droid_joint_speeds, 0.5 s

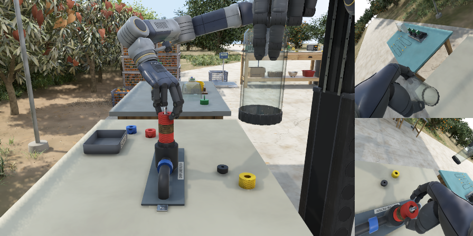R joints 14 77 -85 55 113 -78 -80, 513 6 179, 0 0 -100, -43 90 0, 44, tips 15 18 124, 24 77 126, 6 77 125, -10 40 66, -21 39 60. L joints 67 102 -79 102 67 -99 89, 481 380 357, 0 0 -100, -55 -84 0, 50, tips 16 -14 124, 24 -78 125, 7 -78 125, -10 -43 56, -22 -41 51. Torso joints 691. Base. Camera 717 707 369, -31 -91 -27, -95 32 -1

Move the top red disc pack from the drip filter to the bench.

[0.00, -0.03, 0.00, -0.02, -0.02, 0.01, -0.02, 0.62, 0.000, -0.006, 0.000, 0.000, -0.017, 0.000, 0.000, -0.016, 0.000, 0.000, 0.000, 0.000, 0.000, 0.000, 0.000, 0.00, 0.00, 0.00, 0.00, 0.00, 0.00, 0.00, 0.64, 0.000, 0.000, 0.000, 0.000, 0.000, 0.000, 0.000, 0.000, 0.000, 0.000, 0.000, 0.000, 0.000, 0.000, 0.000, 0.000, 0.000, 0.000, 0.000]
